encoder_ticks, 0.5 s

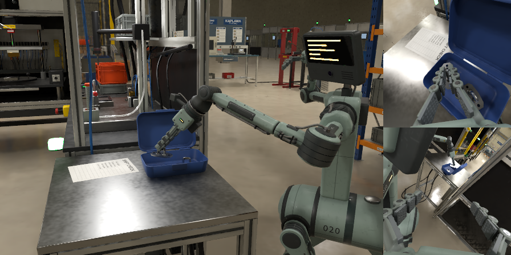R joints 79 56 -2 138 -57 86 12, 286 -105 288, 36 81 -46, 93 -26 27, 116. L joints 65 91 -47 102 -97 67 17, 579 524 90, 68 4 -74, 6 -100 0, 7. Torso joints 229. Camera 7 1421 420, 44 -86 -25, -89 -46 0
2944,2686,2027,3616,1403,3024,2179,116,2787,3080,1516,3214,941,2806,2236,7,229

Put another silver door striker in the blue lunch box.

2943,2687,2028,3616,1403,3024,2179,116,2753,3100,1486,3230,934,2742,2249,0,229
